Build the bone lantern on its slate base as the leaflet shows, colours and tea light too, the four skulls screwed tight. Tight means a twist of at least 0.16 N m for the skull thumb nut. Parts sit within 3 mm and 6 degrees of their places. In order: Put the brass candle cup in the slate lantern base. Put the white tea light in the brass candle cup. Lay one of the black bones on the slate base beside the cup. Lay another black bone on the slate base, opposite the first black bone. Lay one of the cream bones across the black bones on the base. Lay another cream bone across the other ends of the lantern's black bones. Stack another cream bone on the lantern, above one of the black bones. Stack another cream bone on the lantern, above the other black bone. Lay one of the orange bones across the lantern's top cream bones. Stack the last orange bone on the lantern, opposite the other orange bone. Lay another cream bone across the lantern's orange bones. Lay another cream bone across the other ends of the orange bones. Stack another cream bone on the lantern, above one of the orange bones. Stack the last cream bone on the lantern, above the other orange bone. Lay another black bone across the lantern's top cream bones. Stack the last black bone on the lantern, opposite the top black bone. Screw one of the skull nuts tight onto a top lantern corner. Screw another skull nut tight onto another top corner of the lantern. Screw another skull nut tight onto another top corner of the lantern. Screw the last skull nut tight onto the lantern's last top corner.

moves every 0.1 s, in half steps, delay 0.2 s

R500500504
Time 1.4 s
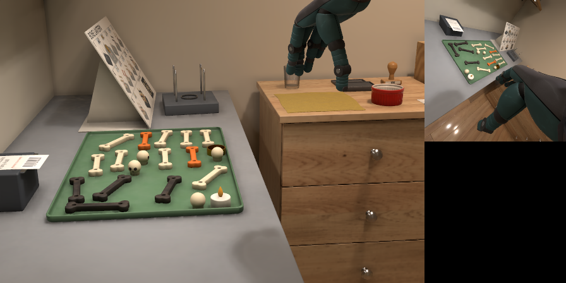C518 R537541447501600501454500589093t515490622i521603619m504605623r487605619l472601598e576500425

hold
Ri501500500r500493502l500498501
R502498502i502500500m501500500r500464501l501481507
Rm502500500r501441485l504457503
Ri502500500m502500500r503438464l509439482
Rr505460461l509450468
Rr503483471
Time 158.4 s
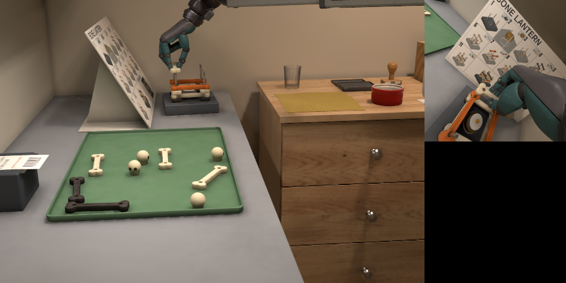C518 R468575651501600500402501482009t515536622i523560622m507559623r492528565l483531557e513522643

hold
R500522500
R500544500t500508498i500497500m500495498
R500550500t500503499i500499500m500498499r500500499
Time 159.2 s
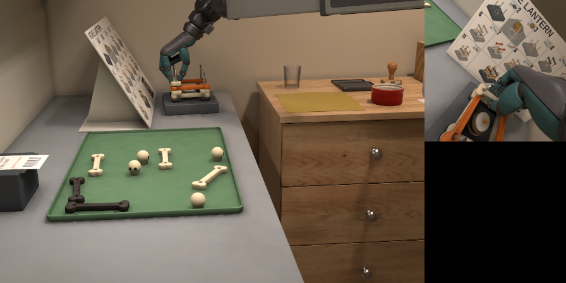C518 R468586651501600500402501482012t515533622i524561623m506560623r492528565l483531556e513531643

Rt500497500i500505501m500503500l500501500
Rt500495499i500507500m500506499r500500503l500500502
Ri500505500r500499505l500500508
Rt500498500i500501500m500503500r499502509l500500510
R500494500l500500509
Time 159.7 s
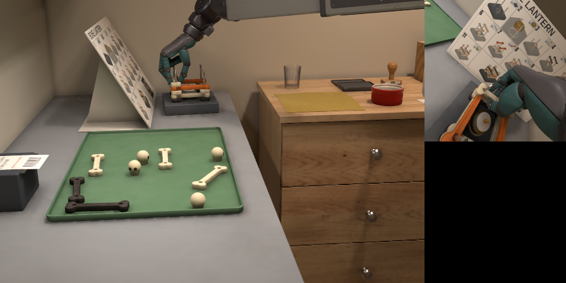C518 R468586651501600500402501482021t515529622i524567623m506565623r492528567l483531558e513531643

R500470500r500502504l500500504
R500446498r500501503l500501502
R500432492r500501503l500501502
R498434478
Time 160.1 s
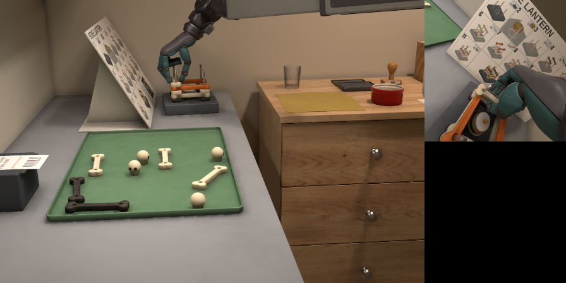C518 R468581651501600500402501482022t514529622i524566623m506566623r492530574l482531566e513526643

R495454454r500501502l500501504
R493478426
R488500400l500500502
R486514384498500502500l500500501
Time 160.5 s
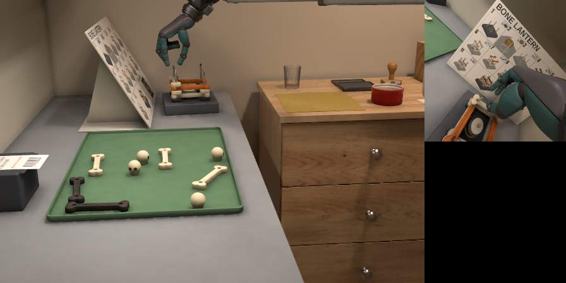C518 R468570644501600500402501482022t515529622i524566623m506566623r492531578l482532569e513517634

R482524374
R480528374
R476530376500502500500
R474530376
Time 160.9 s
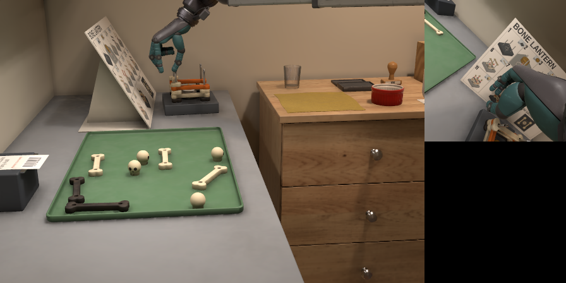C518 R464574616500600500402500483022t515529622i524566623m506566623r492531578l482532570e512521611

R470528379
R468528379
R466528377
R464528381
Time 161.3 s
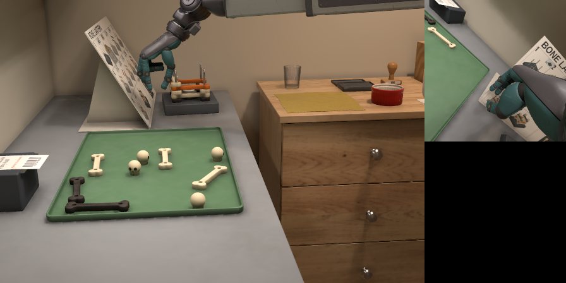C518 R459579593500600500401500484022t515529622i524566623m506566623r492532578l482532570e507526587

R460528381
R458528383
R456528385
R452528383
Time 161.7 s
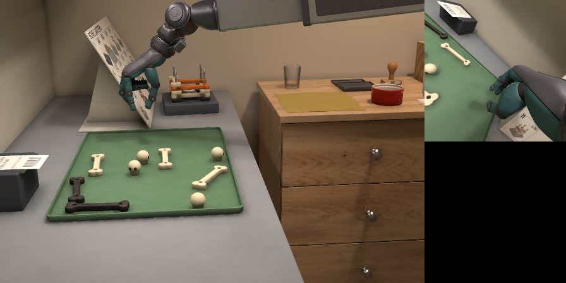C518 R451585567500600501401500484022t515529622i524566623m506566623r492532578l482532570e500531565

R450528385
R448526389498502500500
R450524399
R454522411498500502500
